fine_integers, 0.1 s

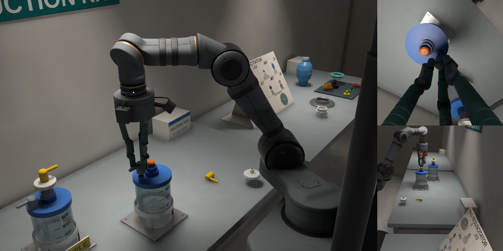R 478 172 220, -1 0 -100, -98 19 1, 22. Camera -172 782 740, 56 -71 -42, -79 -61 -2
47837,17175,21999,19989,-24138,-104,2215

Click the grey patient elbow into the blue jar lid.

47875,17215,21819,20150,-24013,-104,37
